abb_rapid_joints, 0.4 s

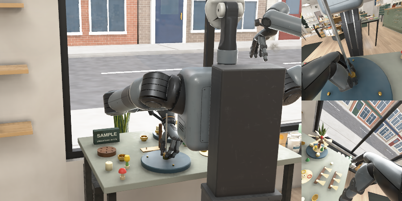R joints 37 112 -4 122 103 -76 41, 491 -323 454, 0 0 -100, 100 0 0, 96, tips 17 -13 122, 29 106 123, 6 107 125, -18 107 121. L joints 60 38 -69 88 109 -103 -79, 428 108 45, -21 35 -91, 87 50 -1, 16, tips 18 -28 123, 25 -59 124, 6 -62 125, -14 -43 56. Torso joints 675. Base. Camera -1096 448 670, 96 -17 -24, -17 -98 1
T_ROB_R: MoveAbsJ [37.0,112.4,-4.1,122.4,103.4,-75.7,40.5], vmax, fine, tool0;
T_ROB_R: g_MoveTo 96.0;
T_ROB_R: Set_thumb [16.8,-12.7,121.9];
T_ROB_R: Set_index [29.1,106.0,123.5];
T_ROB_R: Set_middle [5.6,106.9,124.6];
T_ROB_R: Set_ring [-18.0,106.8,121.1];
T_ROB_L: MoveAbsJ [60.2,37.5,-68.9,87.8,108.9,-103.4,-79.3], vmax, fine, tool0;
T_ROB_L: g_MoveTo 16.4;
T_ROB_L: Set_thumb [18.1,-27.9,122.8];
T_ROB_L: Set_index [24.6,-59.2,124.0];
T_ROB_L: Set_middle [5.6,-62.3,124.6];
T_ROB_L: Set_ring [-13.6,-43.0,56.3];
Set_torso [675.3];
Set_base [0.0,0.0,0.0];

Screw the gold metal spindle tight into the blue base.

T_ROB_R: MoveAbsJ [37.7,112.3,-4.9,122.5,103.3,-75.6,40.6], vmax, fine, tool0;
T_ROB_R: Set_thumb [16.8,-12.6,122.0];
T_ROB_L: MoveAbsJ [60.1,37.5,-68.9,87.8,108.9,-103.4,-79.4], vmax, fine, tool0;
T_ROB_L: g_MoveTo 1.5;
T_ROB_L: Set_thumb [19.5,-61.9,108.8];
T_ROB_L: Set_index [22.7,-41.9,116.7];
T_ROB_L: Set_middle [5.6,-42.9,115.3];
T_ROB_L: Set_ring [-13.5,-43.0,56.2];
Set_base [-0.1,0.0,0.0];
